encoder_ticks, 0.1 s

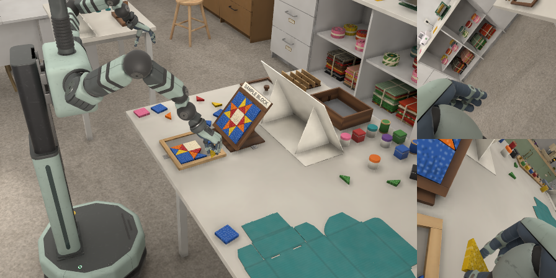R joints 141 37 6 112 34 17 0, 501 -393 914, 0 0 -100, 83 -56 0, 10, tips 13 23 105, 13 55 106, 6 37 58, -8 35 51. L joints 164 77 39 118 78 4 -45, 441 399 1050, -1 1 -100, -99 -17 1, 81, tips 13 10 103, 18 -89 104, 3 -89 105, -11 -90 102. Torso joints 722. Base. Camera 3 -1663 1929, 29 77 -57, 94 -35 0
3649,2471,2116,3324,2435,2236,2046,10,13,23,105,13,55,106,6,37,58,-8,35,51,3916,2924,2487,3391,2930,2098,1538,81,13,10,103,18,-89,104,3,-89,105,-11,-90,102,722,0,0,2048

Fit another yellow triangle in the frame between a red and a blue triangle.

3699,2530,2065,3352,2297,2225,1793,0,13,29,104,14,49,104,6,36,58,-8,35,50,3915,2924,2486,3391,2929,2098,1538,81,13,10,103,18,-89,104,3,-89,105,-11,-90,102,722,0,0,2048
